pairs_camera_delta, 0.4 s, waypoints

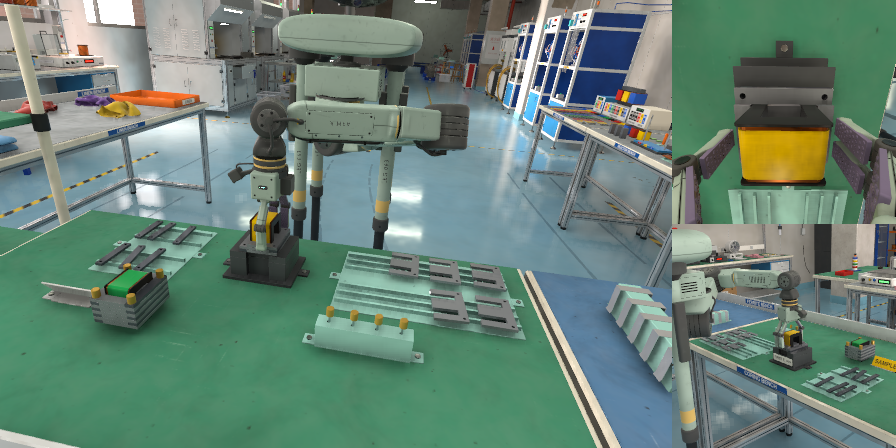R -139 23 848, -6 91 42, 18 -40 90, 103. Base. Camera 466, 6 -91 -42

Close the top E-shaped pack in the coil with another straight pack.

position x=-2 y=-11 z=-4 rotation rx=+0.1 ry=-0.1 rz=+0.1 grip=+1 | base forward=+0 left=+0 turn_left=+0.0
